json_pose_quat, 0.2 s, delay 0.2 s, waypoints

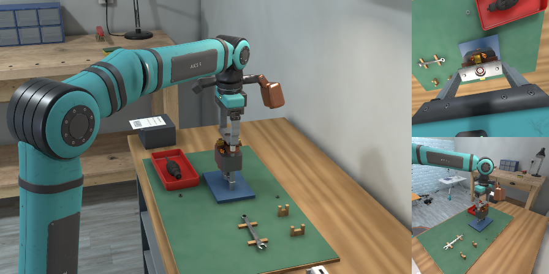R 557 437 188, 0 0 -100, -3 100 0, 91. Camera 218 -686 728, 21 88 -43, 97 -24 -1
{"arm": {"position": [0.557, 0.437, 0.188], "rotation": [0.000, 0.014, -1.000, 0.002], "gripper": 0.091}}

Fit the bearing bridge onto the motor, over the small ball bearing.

{"arm": {"position": [0.556, 0.437, 0.184], "rotation": [0.002, 0.014, -1.000, 0.001], "gripper": 0.081}}
